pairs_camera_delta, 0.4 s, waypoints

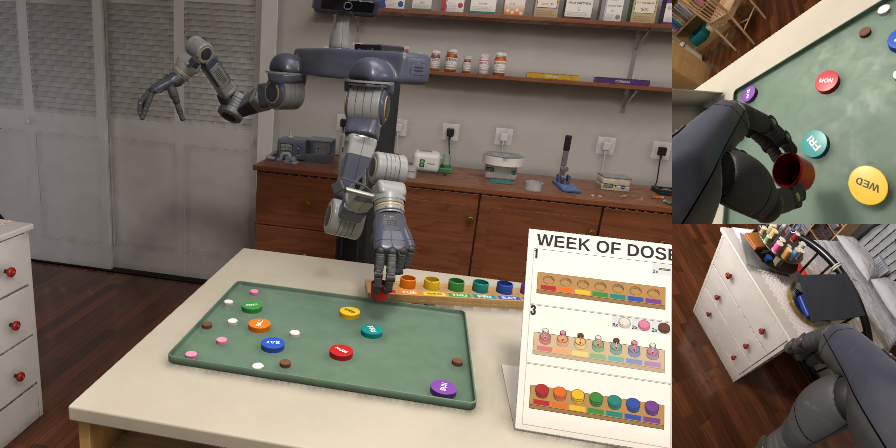R -535 -331 1735, -7 96 27, -93 3 -35, 96, tips 15 -12 123, 21 106 124, 4 106 125, -13 107 122, -28 104 102. L 87 116 1098, -7 96 26, -8 -26 96, 28, tips 15 -24 125, 24 -67 126, 6 -67 125, -10 -43 56, -22 -42 51. Base. Camera 1290, 7 -96 -27

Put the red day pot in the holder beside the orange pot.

R: position x=+0 y=+0 z=+0 rotation rx=-0.1 ry=+0.0 rz=+0.0 index index_x=+0 index_y=+0 index_z=+0 ring ring_x=+0 ring_y=+0 ring_z=+0 | L: position x=+14 y=-24 z=+98 rotation rx=+0.6 ry=-0.2 rz=+0.1 grip=-14 thumb thumb_x=+2 thumb_y=-19 thumb_z=-4 index index_x=-2 index_y=+11 index_z=-3 middle middle_x=+0 middle_y=+6 middle_z=-2 ring ring_x=+0 ring_y=+0 ring_z=+0 little little_x=+1 little_y=+1 little_z=+1 | base forward=+0 left=+0 turn_left=+0.0
